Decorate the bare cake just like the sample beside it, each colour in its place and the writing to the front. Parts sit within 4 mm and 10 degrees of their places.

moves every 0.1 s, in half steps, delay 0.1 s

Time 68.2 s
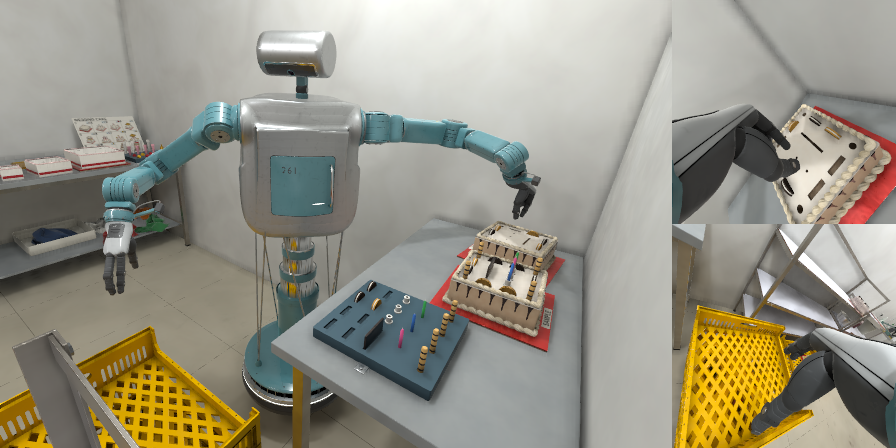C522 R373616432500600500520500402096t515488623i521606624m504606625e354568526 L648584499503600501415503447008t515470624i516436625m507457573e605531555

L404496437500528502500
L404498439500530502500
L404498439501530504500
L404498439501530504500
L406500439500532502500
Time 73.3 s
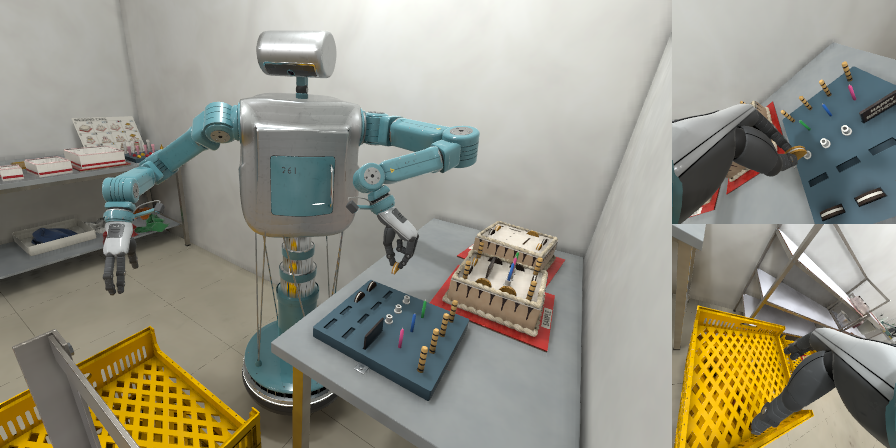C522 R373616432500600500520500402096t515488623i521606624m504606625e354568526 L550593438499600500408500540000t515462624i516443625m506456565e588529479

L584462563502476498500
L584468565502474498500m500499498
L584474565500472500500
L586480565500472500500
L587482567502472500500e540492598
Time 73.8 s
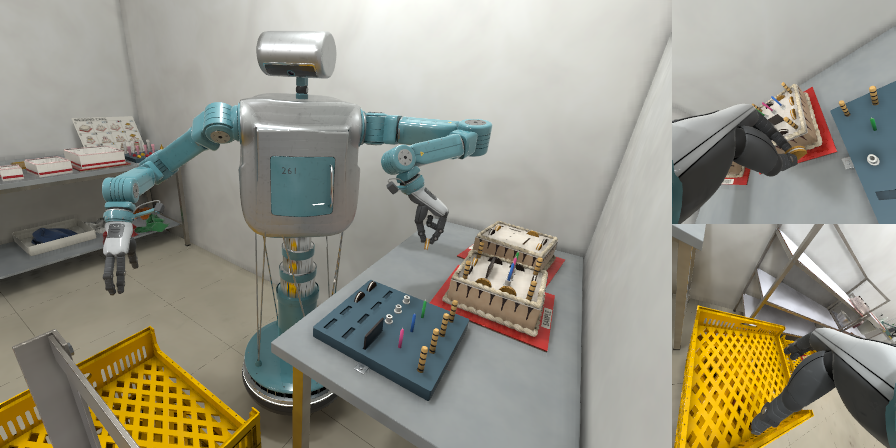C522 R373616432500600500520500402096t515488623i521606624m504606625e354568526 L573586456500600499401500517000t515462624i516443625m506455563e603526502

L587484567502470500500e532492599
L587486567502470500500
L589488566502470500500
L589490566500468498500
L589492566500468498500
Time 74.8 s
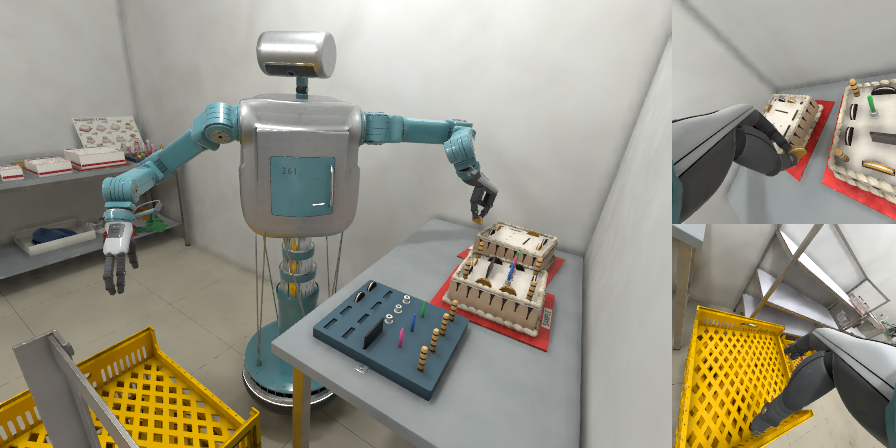C522 R373616432500600500520500402096t515488623i521606624m504606625e354568526 L617582490499600500407499464000t515462624i516443625m506455563e606530553

L587500567500470498500e483512553
L589502566500472500500e485512542
L589504566502474500500e487508534
L587508567502476498500e488504527
L587512567500476498500e490504521
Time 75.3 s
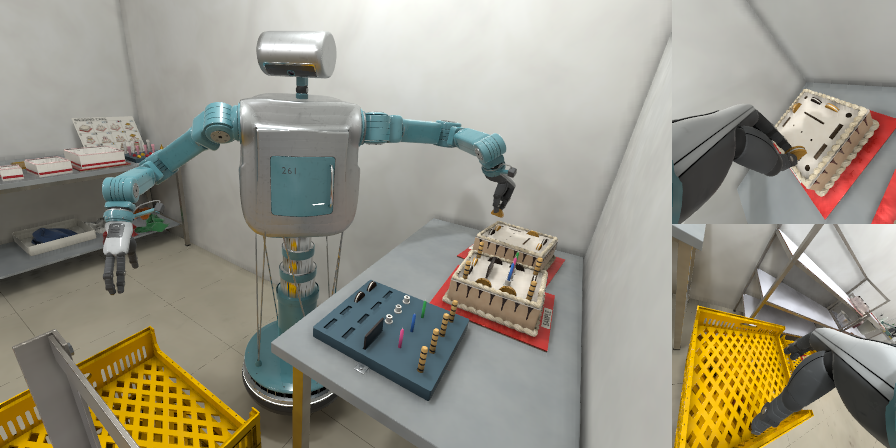C522 R373616432500600500520500402096t515488623i521606624m504606625e354568526 L641582508499600500419500441000t515462624i516443625m506455563e601532564

L587516567500478498500e493504516
L586520565500480498500
L584528563500482498500
L576538557502484498500
L566546549502488498500
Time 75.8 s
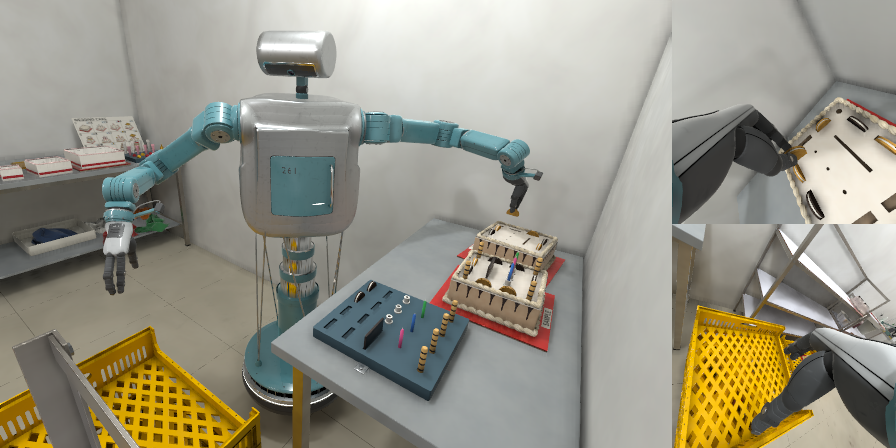C522 R373616432500600500520500402096t515488623i521606624m504606625e354568526 L663589525499600500431500427000t515462624i516443625m506455563e601532565

L551550536500492498500
L534552523
L519548512t502490496
L507538505
L502522500
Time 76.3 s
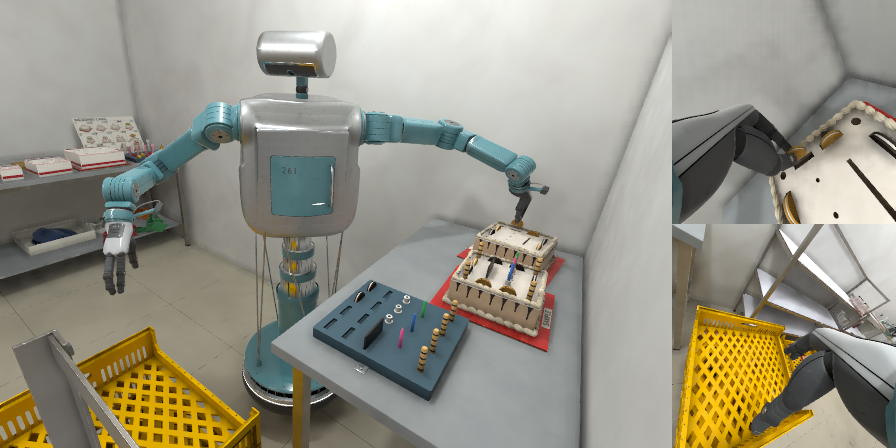C522 R373616432500600500520500402096t515488623i521606624m504606625e354568526 L671602532500600500434500425000t516462624i516443625m506455563e603532561

L500510498
hold
hold
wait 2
L498504500504500499500
L498510500505500497500
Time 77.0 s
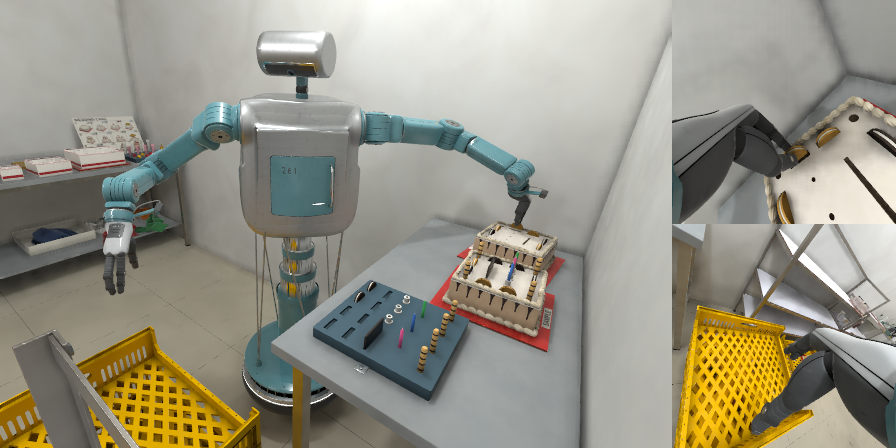C522 R373616432500600500520500402096t515488623i521606624m504606625e354568526 L671603531500600500434500425000t516462624i516443625m506455563e603532560

L498512498
L498512498
L500512500
L500512500
L500508500
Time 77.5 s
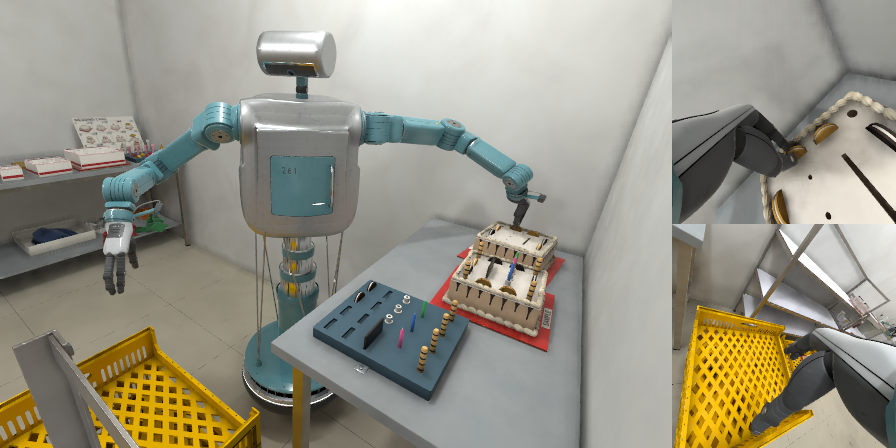C522 R373616432500600500520500402096t515488623i521606624m504606625e354568526 L671606531502600502434503425000t516462624i516443625m506455563e604532559

hold
hold
Lt501493498i501507497
Lt500498500i500502500
L500500498t500501500i500499500
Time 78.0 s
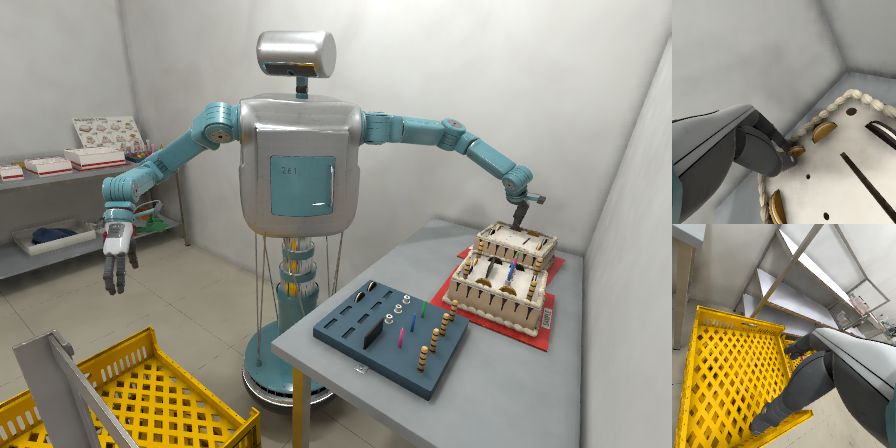C522 R373616432500600500520500402096t515488623i521606624m504606625e354568526 L671607531502600502434503425000t515463624i516443625m506455563e604532558

L498498498t500501500i500498500e500506500
L498496498t500502500i500498500e500506502
L498490498t500502500i499498500e500504502
L498474498t500504500i499496500e498500509
L497458495500502500500m500500502e493500516
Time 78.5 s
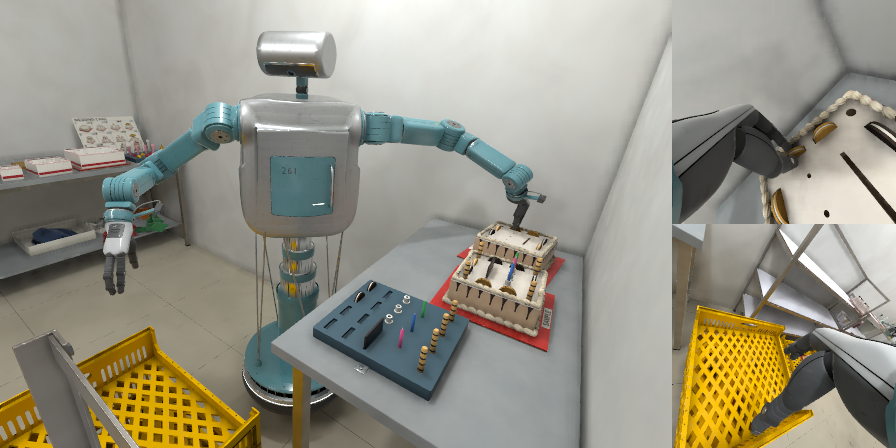C522 R373616432500600500520500402096t515488623i521606624m504606625e354568526 L670604531502600502434503425003t515466624i516440625m506455563e603533560

L485446479500508500500t500504500i500497500m500503504
L470440459500512500500i500498500m500501505
L454444441502516500500m500501507
L440454425500518502500m500500506
L432464417500522502500m500499504
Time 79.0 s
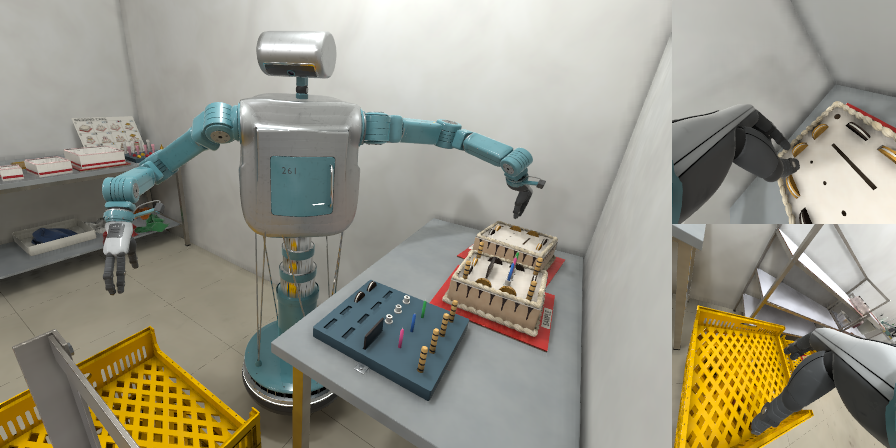C522 R373616432500600500520500402096t515488623i521606624m504606625e354568526 L661590519502600502426503433008t515469624i516436625m506457570e602532562

L430474415500524502500m500500502
L426480418500526502500m500500502
L422484419498526502500m500500502
L419490422498528502500m500500502e510500471
L418492424500530502500e509500465
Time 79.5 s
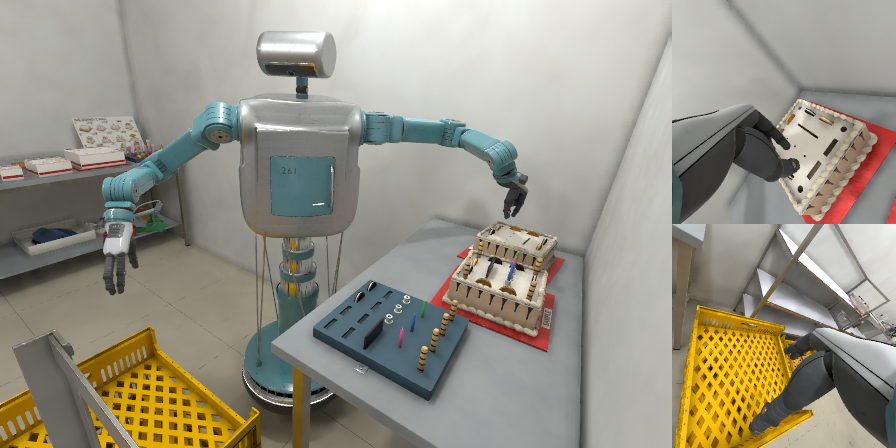C522 R373616432500600500520500402096t515488623i521606624m504606625e354568526 L641584497502600501412502453008t515470624i516436625m506456573e605531556

L416494427500530502500m500500501e509498459
L412496427500532500500
L409498432500532502500
L408500435498534502500
L408500437498534502500
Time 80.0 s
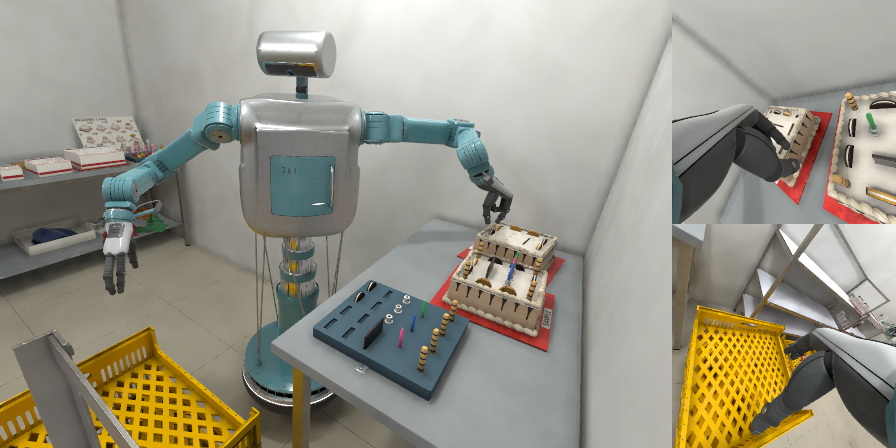C522 R373616432500600500520500402096t515488623i521606624m504606625e354568526 L615583476502600501401502484008t515470624i516436625m506456574e608529544

L405502441500534502500
L403504444500534502500
L402506446498532502500
L398508449498532502500e495486415
L397508453500532502500
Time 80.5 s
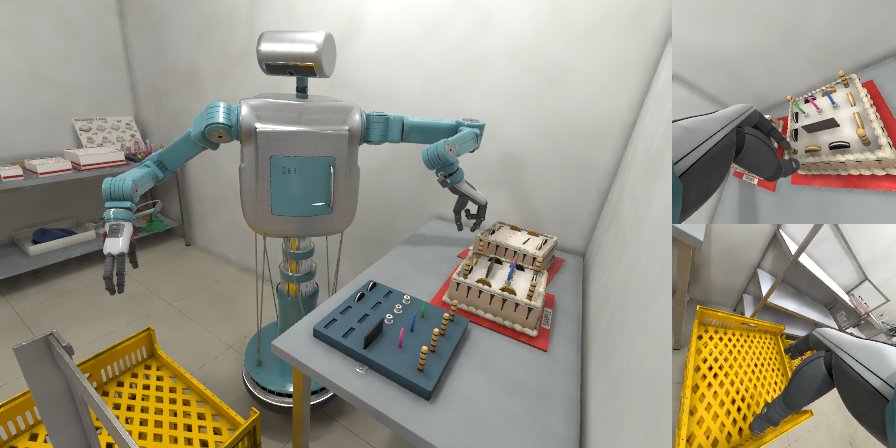C522 R373616432500600500520500402096t515488623i521606624m504606625e354568526 L591585463501600500401501512008t515470624i516436625m506456574e609527524

L398510455500532502500
L397516460500530502500
L395520462500528502500
L396522466500528502500
L397528470498526502500e452506406
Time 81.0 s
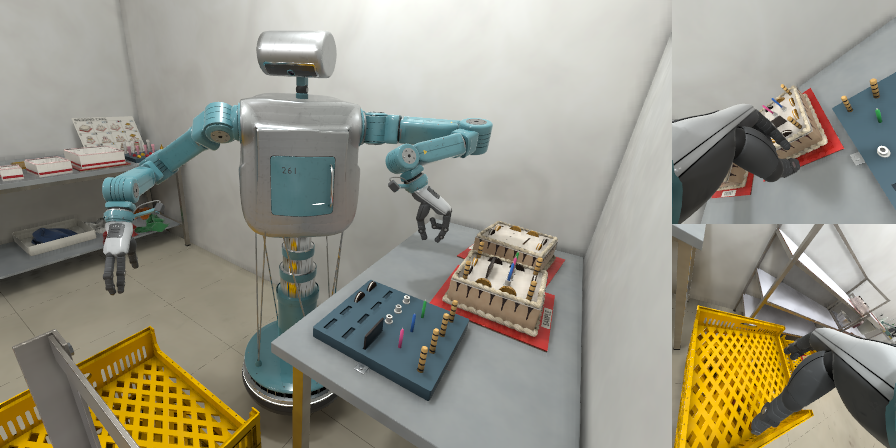C522 R373616432500600500520500402096t515488623i521606624m504606625e354568526 L564589453501600501408501538008t515470624i516436625m506456574e601527498

L397534472498524502500
L400544475500522500500
L405554480500518502500
L419564485500516502500
L434572488498512502500e443544455
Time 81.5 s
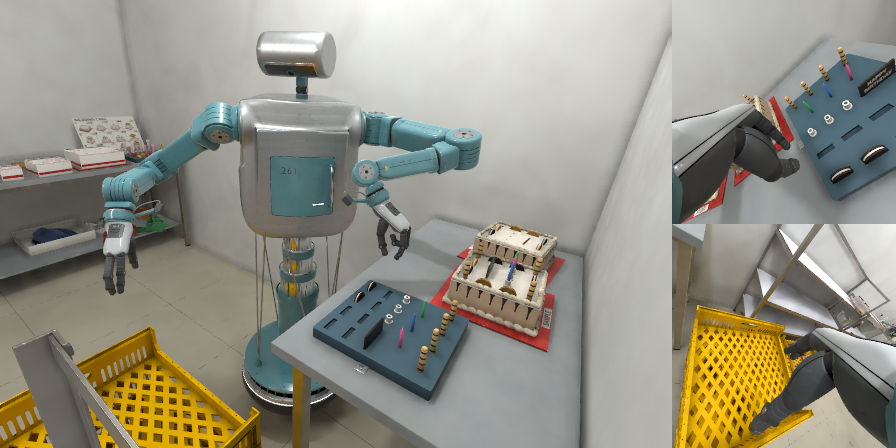C522 R373616432500600500520500402096t515488623i521606624m504606625e354568526 L538602446500600501416500555008t515470624i516436625m506456574e585535476

L456574494498508500500e457542471
L477570497e472540486
L492558500
L498542498
L500526500
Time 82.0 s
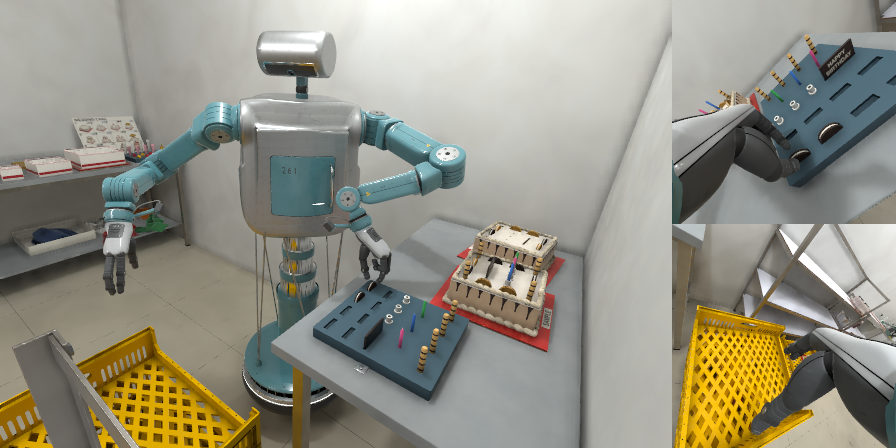C522 R373616432500600500520500402096t515488623i521606624m504606625e354568526 L532619445500600500418500558008t515470624i516436625m506456574e577545472

L500512500
hold
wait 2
L502500500t500496500i500505500
hold
L502500500i500505500
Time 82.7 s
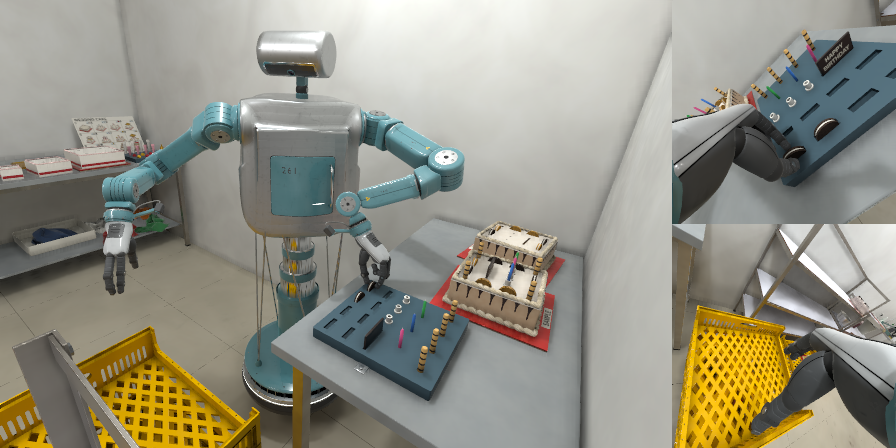C522 R373616432500600500520500402096t515488623i521606624m504606625e354568526 L532620445500600500418500558004t515467624i516439626m506456574e577546472

Lt500496500i501505500
Li501505500
Lt500497500i501505500
Lt500499500i500502499
Lt501495498i501506497m500500499
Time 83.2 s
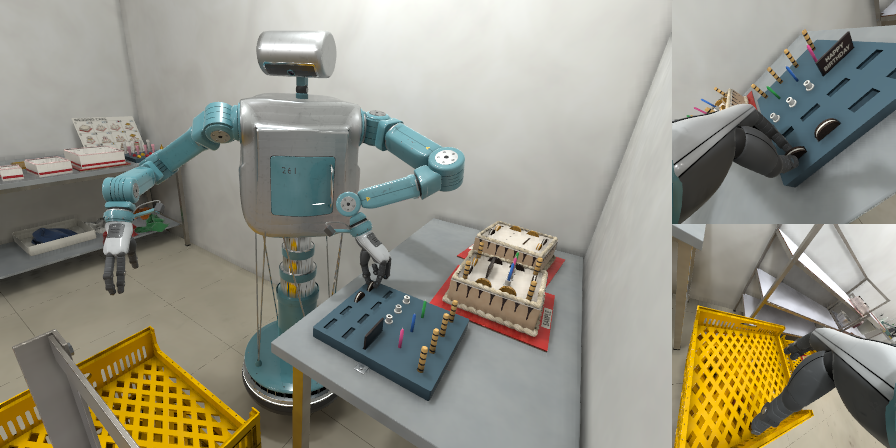C522 R373616432500600500520500402096t515488623i521606624m504606625e354568526 L532620445500600500418500558000t515465625i516444626m506456574e577545472

Lt501490497i501510496m500500497
Lt501488496i502511496
L500492500m500500497
L500476500500498500500m500500497
L504458501500496500500m500500497
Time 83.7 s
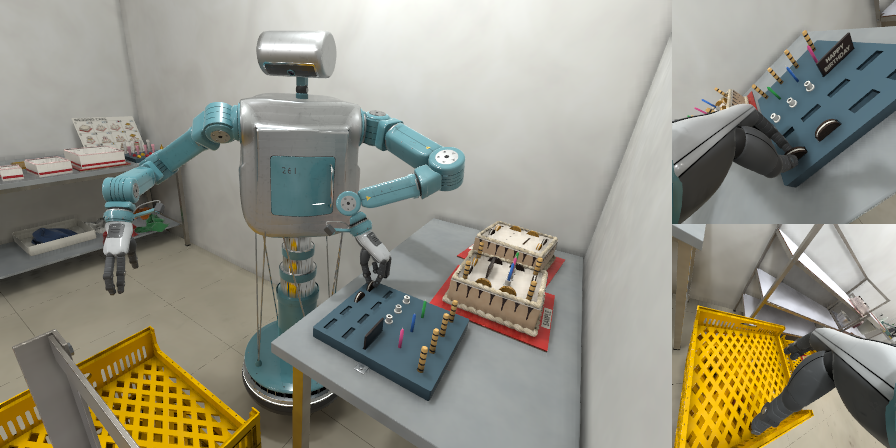C522 R373616432500600500520500402096t515488623i521606624m504606625e354568526 L532618445500600500418500557000t515464624i517445625m506456570e578545472

L509442504500492500500m500500497e513466501
L522430507500486500500e522458507
L541422511502480500500m500500497e535450519
L562422519502476500500e546436533
L577430524500474500500e553422546
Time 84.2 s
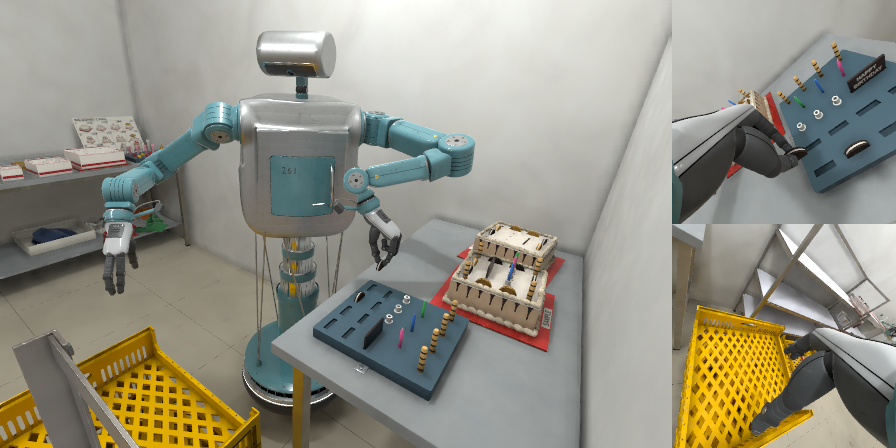C522 R373616432500600500520500402096t515488623i521606624m504606625e354568526 L543597449500600500410500543000t515464624i517445625m506456566e585532476

L586442528500472500500m500500497e559432561
L591454531502470500500e559456573
L595462532502466500500e555476580
L600470535502464498500t502489496m500499499
L600474535500464498500
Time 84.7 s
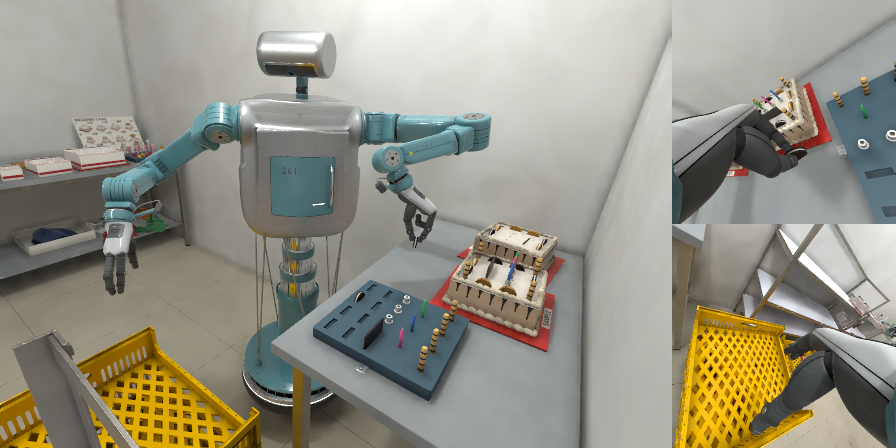C522 R373616432500600500520500402096t515488623i521606624m504606625e354568526 L565587456500600500402500518000t515463624i517445625m506456563e600522496

L600478535500464500500
L600484537500464500500
L600488537500462498500
L600488537502462498500
L601490539502462498500
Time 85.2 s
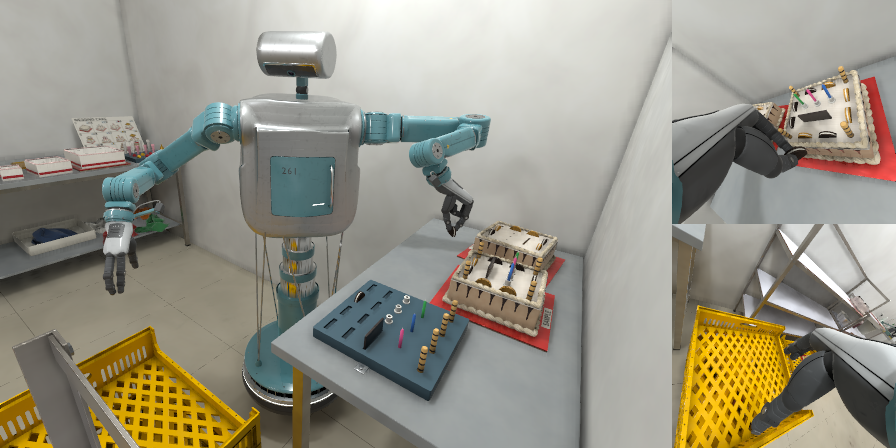C522 R373616432500600500520500402096t515488623i521606624m504606625e354568526 L592583466500600500401500483000t515463624i517445625m506455563e608524520

L599494539500464500500
L599496541500464500500
L601498541500464498500
L601502541502466498500
L600506543502468498500
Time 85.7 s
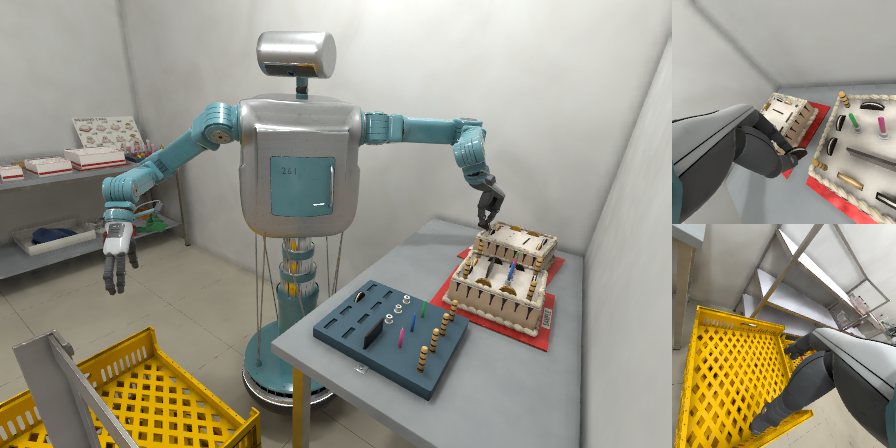C522 R373616432500600500520500402096t515488623i521606624m504606625e354568526 L621582478499600500414500449000t515463624i517445625m506455563e609528536

L600508543500468498500
L598514544500470498500
L595522542500472498500
L591532539500476498500
L582544537500480498500
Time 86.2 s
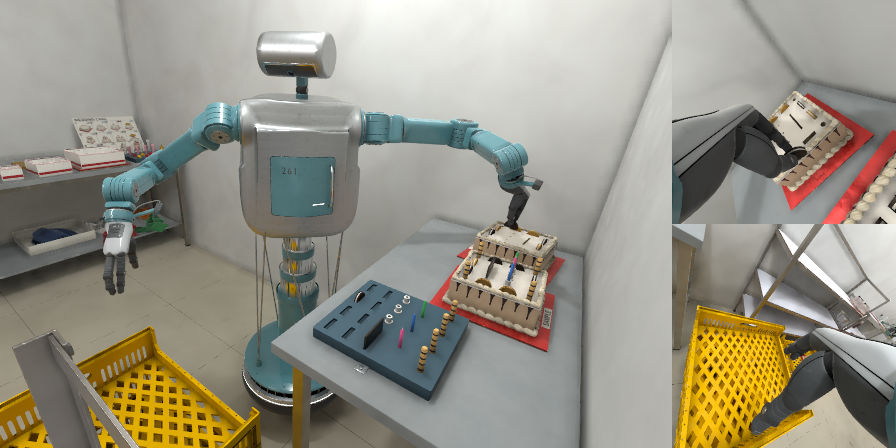C522 R373616432500600500520500402096t515488623i521606624m504606625e354568526 L647588490499600500430500429000t515463624i517445625m506455563e608529541

L564552529500486498500
L543558519500492498500
L525556511
L513546505
L505532503500500500500
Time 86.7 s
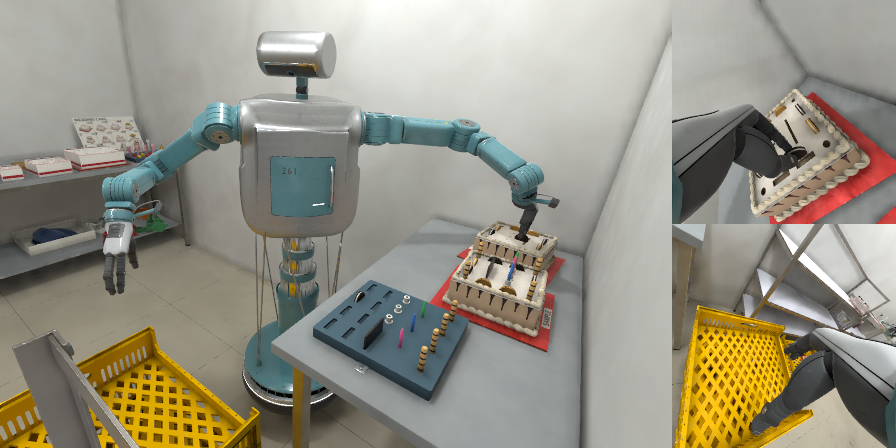C522 R373616432500600500520500402096t515488623i521606624m504606625e354568526 L656600494500600500434500425000t515463624i517445625m506455563e609530538

L500518500
hold
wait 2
L500502500
L500508500
L500512500
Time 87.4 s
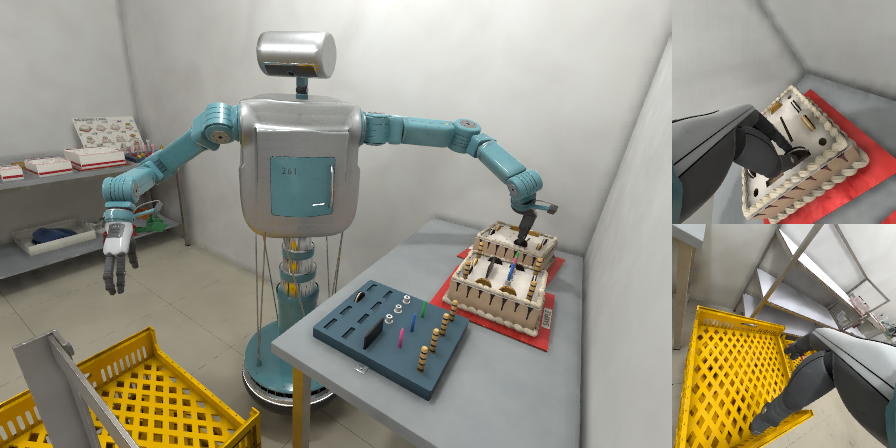C522 R373616432500600500520500402096t515488623i521606624m504606625e354568526 L656603494500600500434500425000t515463624i517445625m506455563e609530537

L500512500
L500512500
L500512500
L500510500
hold
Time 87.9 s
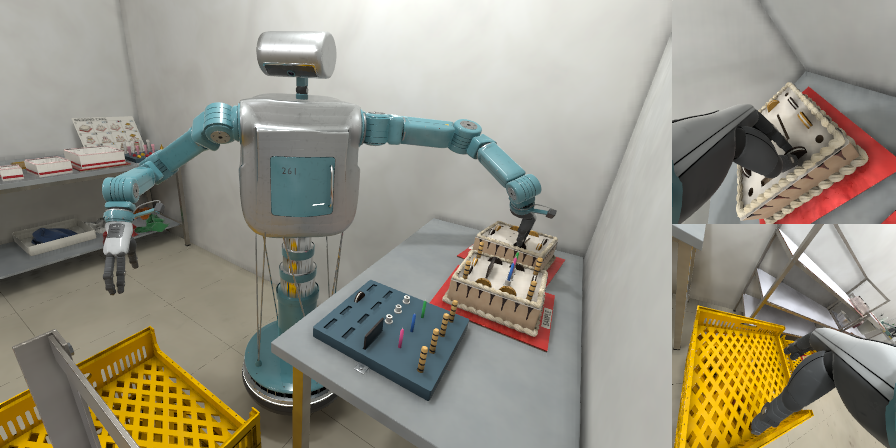C522 R373616432500600500520500402096t515488623i521606624m504606625e354568526 L656606494500600500434500425000t515463624i517445625m506455563e609531536

hold
Lt503490497i501510497
Lt501495499i500505499
L500500500500498500500t499500500i500500499
Lt499501500i500499500
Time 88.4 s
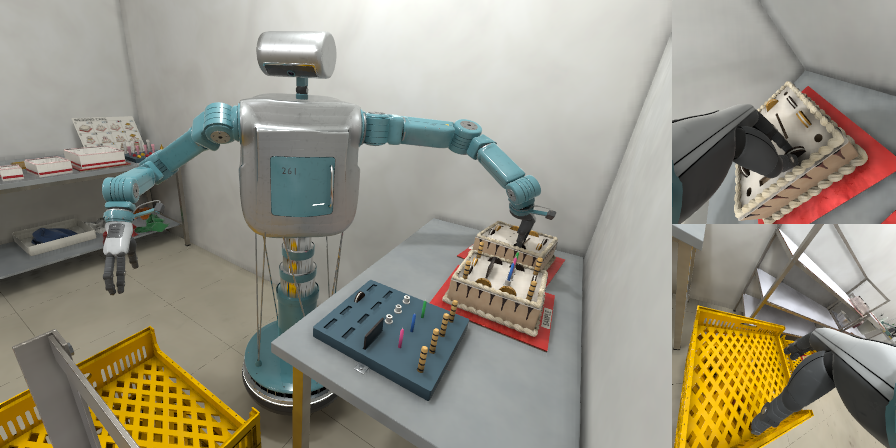C522 R373616432500600500520500402096t515488623i521606624m504606625e354568526 L656607494500600500434500425000t516464624i516444626m506455563e609531535

L500500500t500502500i500498500
L500496502t500502500i500498500
L500490502t500504500i500497500
L500474500500502500500t500505500i499495500m500499503
L500458498500504500500t500504500i499495500m500500505
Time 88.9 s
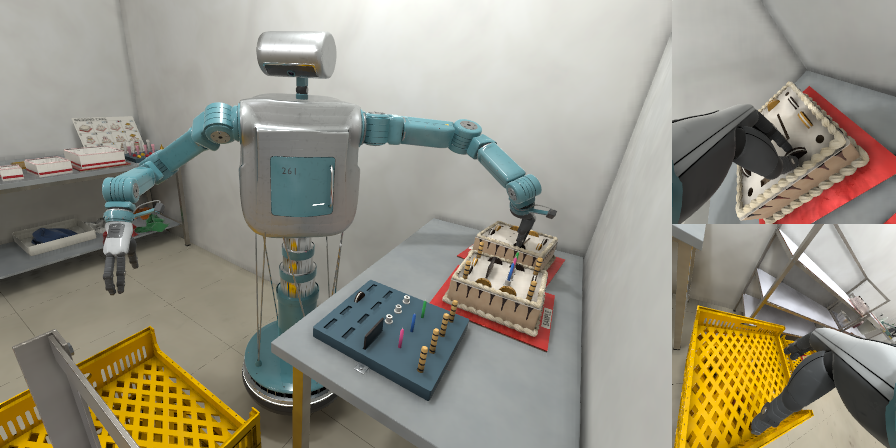C522 R373616432500600500520500402096t515488623i521606624m504606625e354568526 L656604494500600500434500425005t515468624i516440626m506455563e609530537

L491442496500508500500m500501504
L477430491500512500500m500502507
L457426481500516500500
L436432471500520500500m500499504
L420448463500524500500m500500502
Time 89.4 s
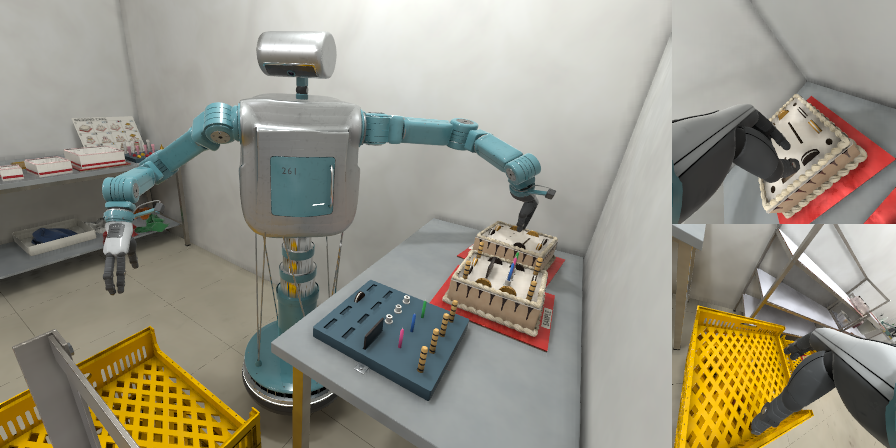C522 R373616432500600500520500402096t515488623i521606624m504606625e354568526 L649588491500600500427500432008t515470624i516436625m507457572e608529543

L411464458500526500500m500500502
L406480455500528502500
L402492454500530502500
L402500454500532502500
L402506454500534502500
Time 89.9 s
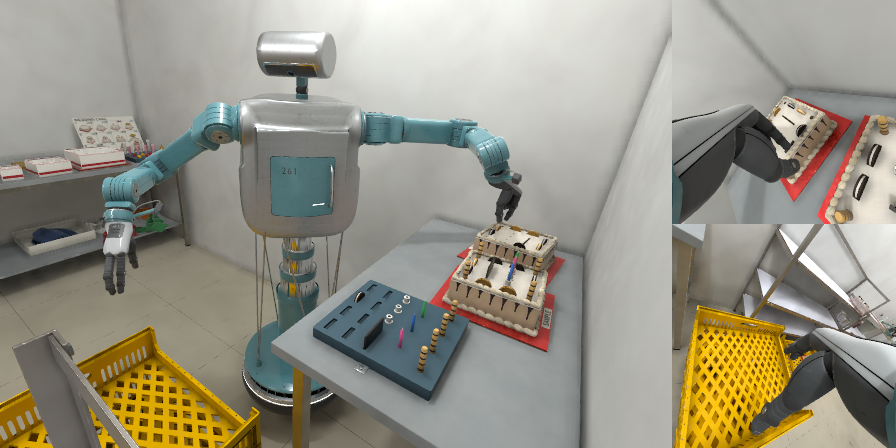C522 R373616432500600500520500402096t515488623i521606624m504606625e354568526 L625581480501600500412500453009t515470624i515436625m507457574e608528540

L402510454500534502500
L402514454500534502500
L404516454500534500500e500496434
L404520454500536500500e496492429
L404520456500536502500e491494424
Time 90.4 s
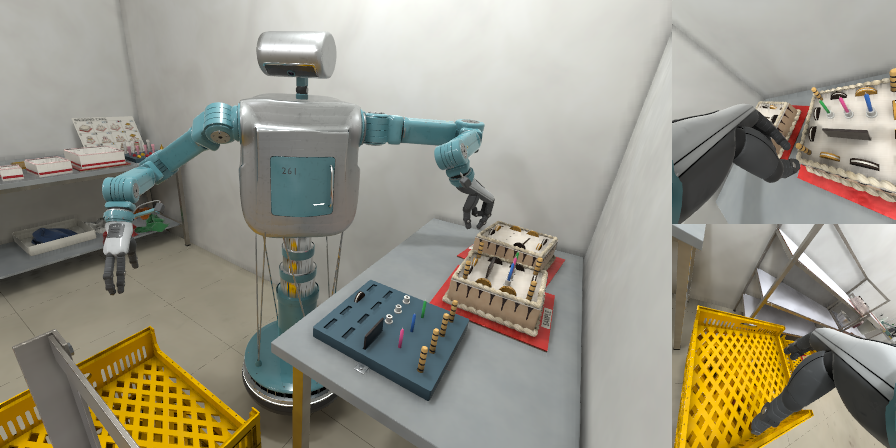C522 R373616432500600500520500402096t515488623i521606624m504606625e354568526 L599584468501600500401501483009t515470624i515436625m507457574e609528524

L404522456500536502500e489500423
L406524455500534502500e481504416
L406526455500534500500e474508412
L404526456500534500500e468510411
L404526456500534502500e460512413
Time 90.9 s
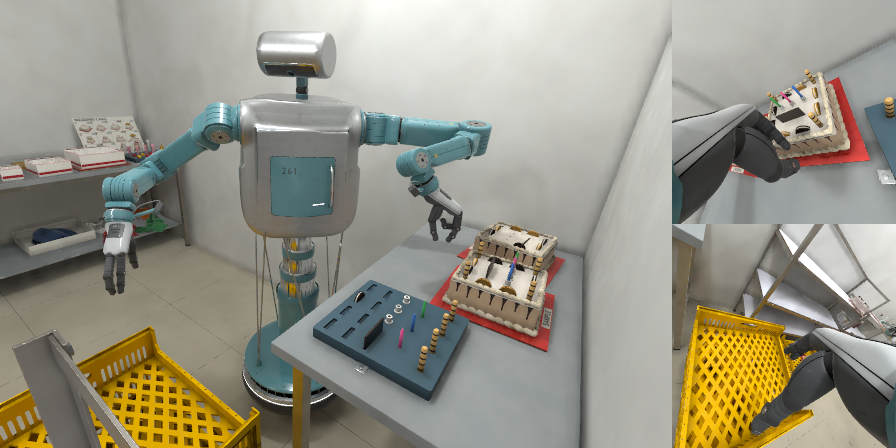C522 R373616432500600500520500402096t515488623i521606624m504606625e354568526 L571591455501600500402501519009t515470624i515436625m507457574e603529501

L406528455500532502500e455514416
L406530457500530500500e449518419
L406530457498528500500e442520423
L408532457498526502500e437522430
L408536457500524502500e434524435
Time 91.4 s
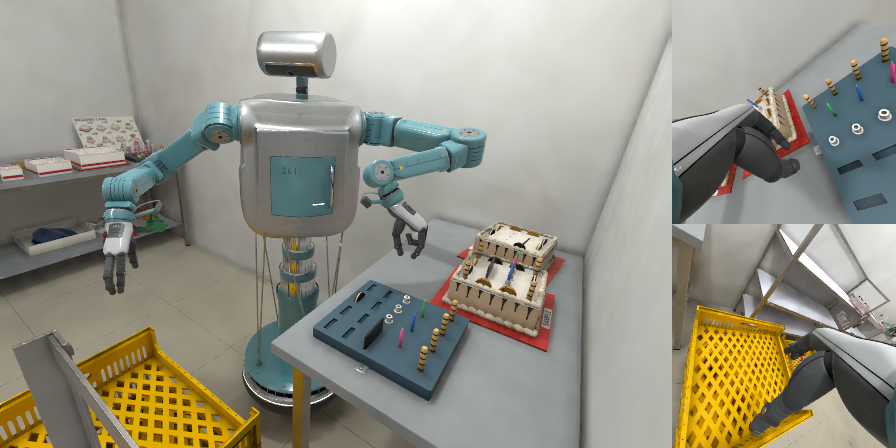C522 R373616432500600500520500402096t515488623i521606624m504606625e354568526 L545599443500600500411500545009t515470624i515436625m507457574e588534479

L410540456500522500500e431524440
L416544461500518500500e433528449
L425546466498514500500e438530461
L443550476498508502500e447532473
L464550484
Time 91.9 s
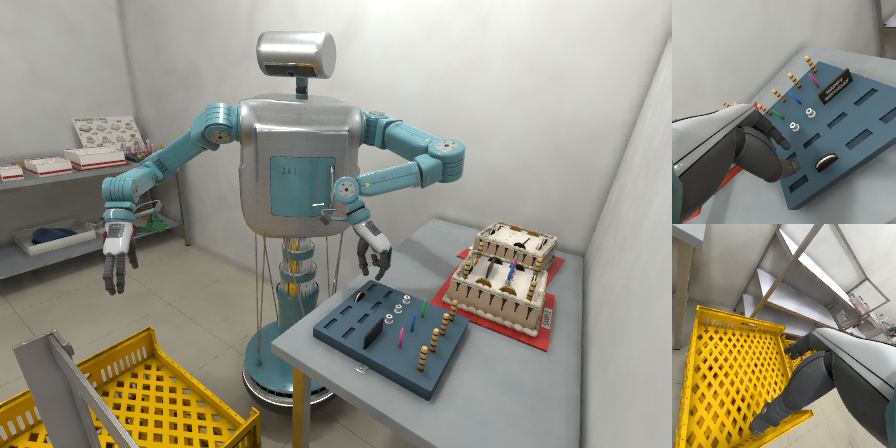C522 R373616432500600500520500402096t515488623i521606624m504606625e354568526 L526610434501600500418500557009t515470624i515436625m507457574e570541466

L484546491
L495538497
L500524500
L502512500
hold
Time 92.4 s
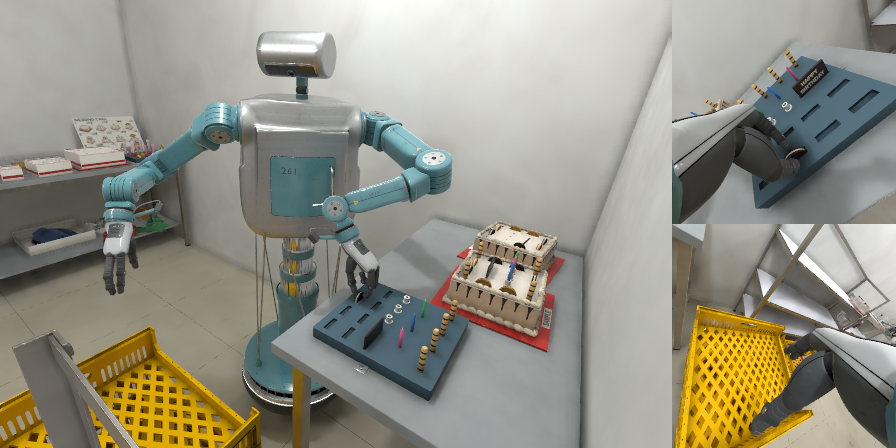C522 R373616432500600500520500402096t515488623i521606624m504606625e354568526 L523620432500600500418500558009t515470624i515436625m507457574e567547466

hold
hold
Lt500496500i500505500
hold
Li500505500
Lt500497500i501506500
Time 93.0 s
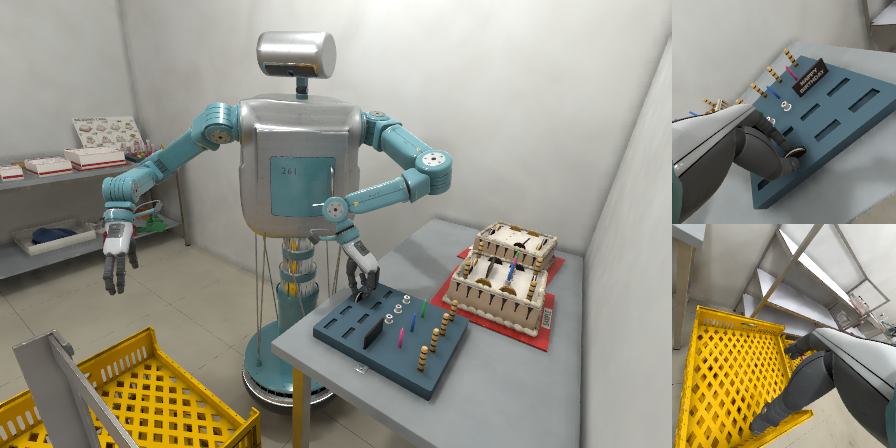C522 R373616432500600500520500402096t515488623i521606624m504606625e354568526 L523620432500600500418500558003t515467624i516441626m507457574e567547466

Lt500497500i501505500
Li501506500
Lt500501500i500502499
Lt500496499i501506498m500500499
Lt501491497i502509496m500500497
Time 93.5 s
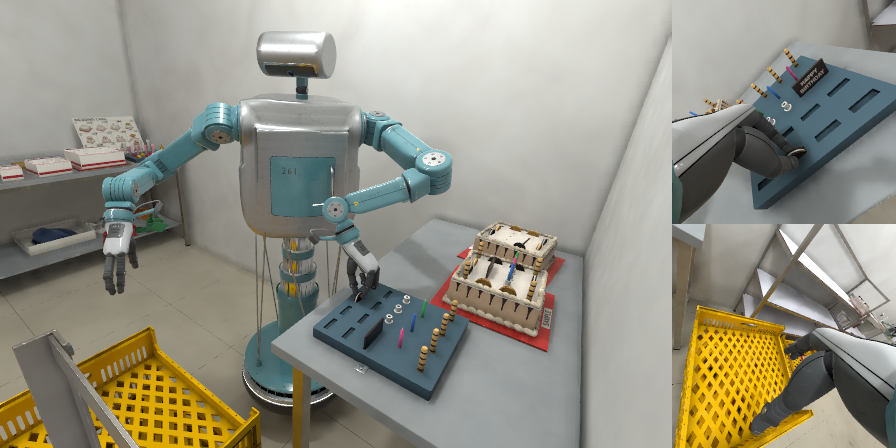C522 R373616432500600500520500402096t515488623i521606624m504606625e354568526 L523620432500600500418500558001t515466624i516445626m507457574e567547466

Lt501488496i502511496
L500492500m500500497
L500476500t501489497i501511496m500500497
L504458501m500500497
L510440500m500500497e516462500
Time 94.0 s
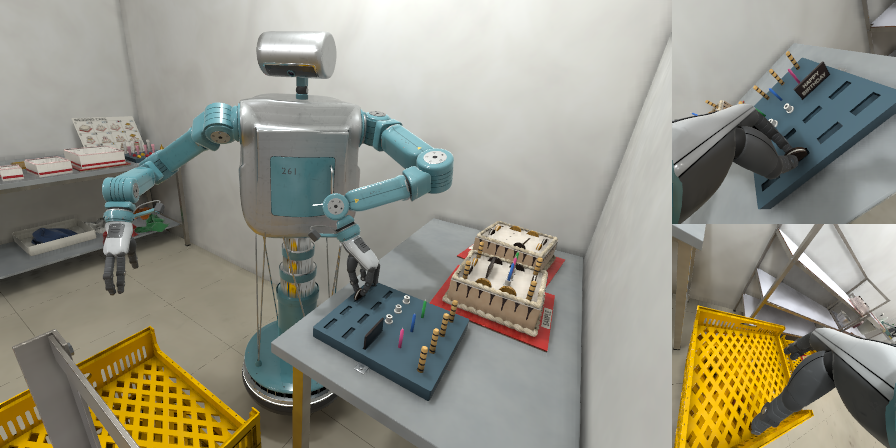C522 R373616432500600500520500402096t515488623i521606624m504606625e354568526 L523614432500600500418500558000t515464624i516446625m507456569e569544466

L525428501e528452506
L544418503m500500497e545446519
L564422504e561448536
L581430504e571450550
L592440508m500500497
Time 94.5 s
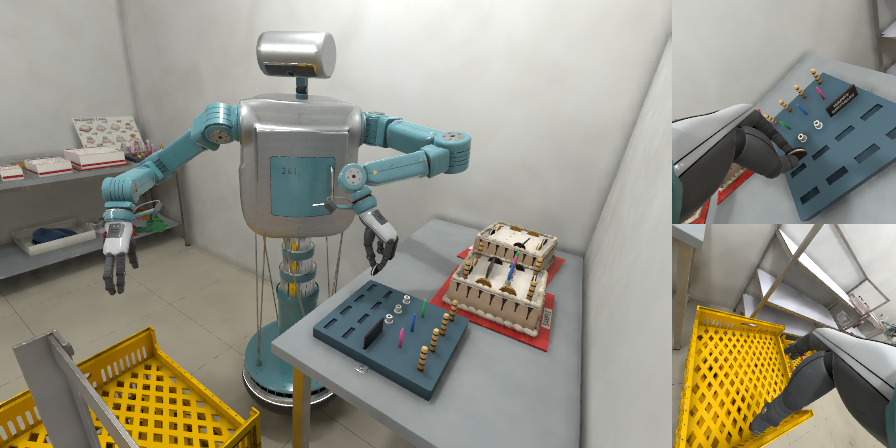C522 R373616432500600500520500402096t515488623i521606624m504606625e354568526 L536595433500600500418500558000t515464624i516445625m507456565e582531473

L597450513
L600460519
L603468522m500499499
L604474524500494498500e557484592
L605478528500486498500e544486587
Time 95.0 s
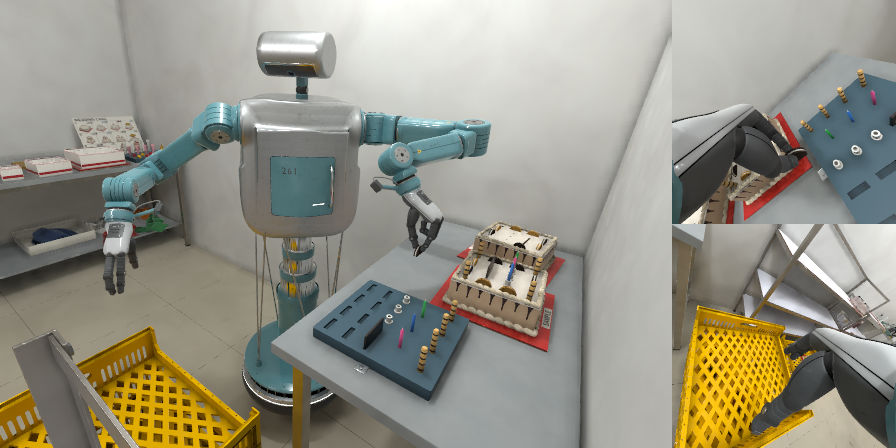C522 R373616432500600500520500402096t515488623i521606624m504606625e354568526 L563585438500600500417500556000t515464624i516445625m507455563e600525496

L602482535502476500500
L599486539502468500500
L593488541500464500500
L585492540500462498500
L579494540500460498500
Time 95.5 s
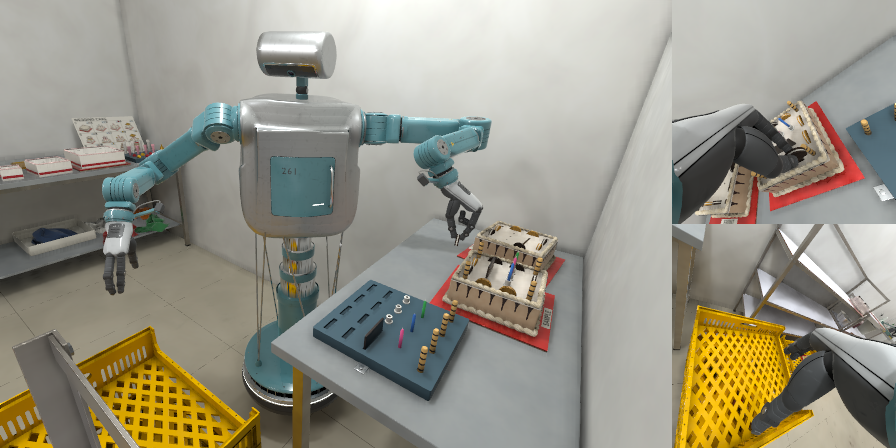C522 R373616432500600500520500402096t515488623i521606624m504606625e354568526 L591581449500600500404500528000t515464624i516445625m507455563e607525515

L573496541500462500500
L569496542500462500500
L565498543502462498500
L561500544502462498500
L559500546500462500500
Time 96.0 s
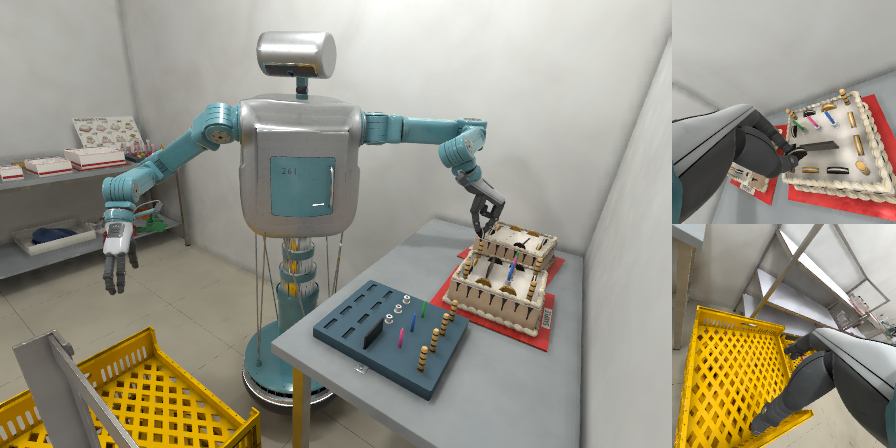C522 R373616432500600500520500402096t515488623i521606624m504606625e354568526 L607580460500600500400500496000t515464624i516445625m507455563e609527526

L558502549500462500500
L558502550500462500500
L557504553500462500500
L557506555500462500500
L556510559502462498500
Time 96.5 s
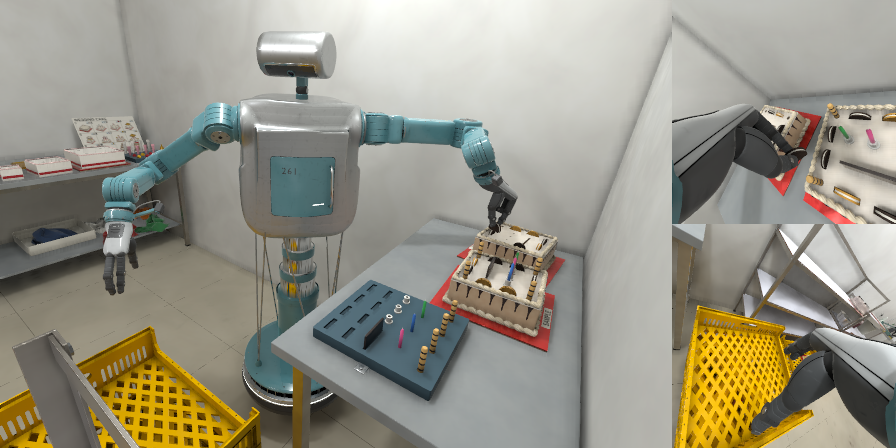C522 R373616432500600500520500402096t515488623i521606624m504606625e354568526 L622581473499600500408499462000t515464624i516445625m507455563e609528536

L558512565502462498500
L559516571500462500500
L560524577500464500500
L558534577500466500500
Re500500502 L551542575500470500500e492512537
